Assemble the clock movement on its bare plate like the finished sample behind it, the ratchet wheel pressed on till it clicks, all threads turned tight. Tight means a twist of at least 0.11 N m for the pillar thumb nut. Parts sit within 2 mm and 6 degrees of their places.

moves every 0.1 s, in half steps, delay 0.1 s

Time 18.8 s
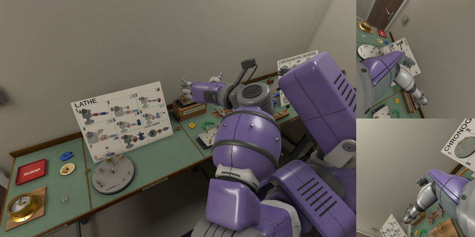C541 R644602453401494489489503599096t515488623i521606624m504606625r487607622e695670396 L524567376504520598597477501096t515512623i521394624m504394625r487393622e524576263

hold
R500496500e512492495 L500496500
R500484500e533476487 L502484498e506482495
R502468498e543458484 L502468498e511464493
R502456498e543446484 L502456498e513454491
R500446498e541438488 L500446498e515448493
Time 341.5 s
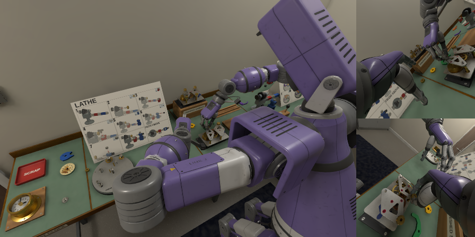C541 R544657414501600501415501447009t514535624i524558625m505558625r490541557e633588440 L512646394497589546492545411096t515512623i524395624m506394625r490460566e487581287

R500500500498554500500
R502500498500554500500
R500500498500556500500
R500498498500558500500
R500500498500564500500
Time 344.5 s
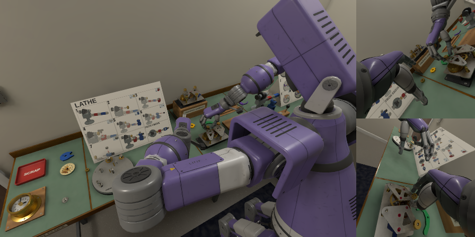C541 R544657414494600496400494492022t515528624i524564626m506565625r490541560e632572439 L512646394497589546492545411096t515512623i524395624m506394625r490460566e487581287

R493496507502474504500r500500504e416406441
R499496506500478502500e448456463
R504500498498478498500e481490488
R504502500500478498500e490502497
R502502500500480498500
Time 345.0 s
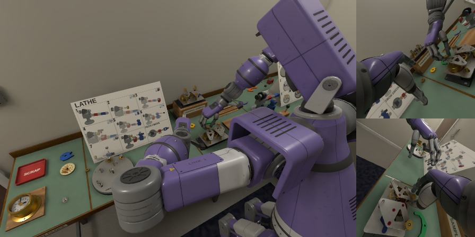C541 R544657414494600495406493468021t515528624i524564626m506565625r490540566e617555429 L512646394497589546491545411096t515512623i524395624m506394625r490460566e487581287

R500500500500480500500e492504499
R498500500500478500500e496508502
R500500500500478500500
R500500500500480500500
R498500500500478500500i499501500e494508501
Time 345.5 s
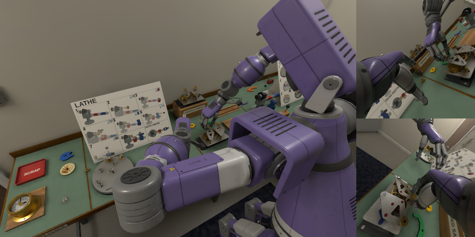C541 R544657414496600494414494450021t515528624i524564626m506565625r490540566e615556429 L512646394497589546492545411096t515512623i524395624m506394625r490460566e487581287

R496500498498454500500e486528505
R496500498498418500500e475556510
R498500500500398500500e467584511
R498502502502394500500e456594502
R500502502502392500500e445598487
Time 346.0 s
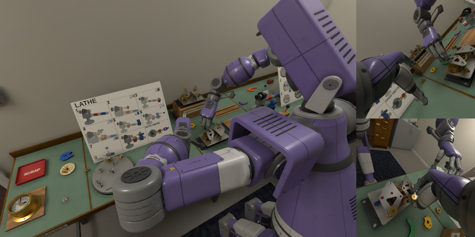C541 R543657414499600492455493411022t515528624i523565626m506565625r490540566e609568430 L512646394497589546492545411096t515512623i524395624m506394625r490460566e487581287

R498500500500392498500e431596466
R500500500500424498500
R500500498500466498500
Re494508497
hold
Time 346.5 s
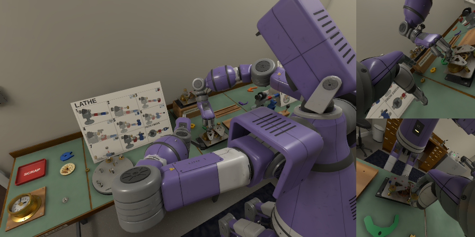C541 R543657414505600494527493404022t515528624i523565626m506565625r490540566e596585425 L512646394497589546492545411096t515512623i524395624m506394625r490460566e487581288

hold
Rt500501500i500498500m500499500
Rt500505500i500494500m500495500
hold
Rt500505500i500494500m500495500
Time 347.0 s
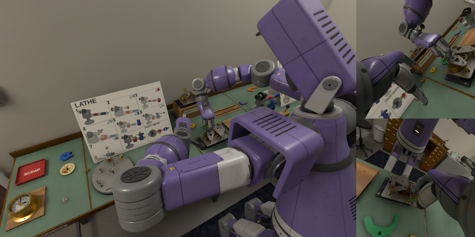C541 R544657414505600494527493404019t515530624i523563626m506563625r490540566e597586425 L512646394497589546492545411096t515512623i524395624m506394625r490460566e487581288

Rt500505500i500499500m500495500
Rt500501499i500498499m500499499
Rt501510496i499493497m500495497r500501499
Rt502519493i498489496m500492495r500500497
Rt502516495i498491497m500492497
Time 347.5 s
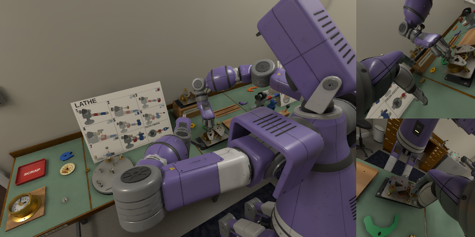C541 R544657414505600494527493404010t515534624i524559625m506560625r490540565e597586425 L512646394497589546492545411096t515512623i524395624m506394625r490460566e487581288

R500500502500516500500r500500497e519504512
R502500504500540500500r500500497
R502502504500556500500i499490497
R502502504500558500500t502517494i498489496m499491496r500500497
R503502506500560500500t503519493i498488496m499490495r500501497
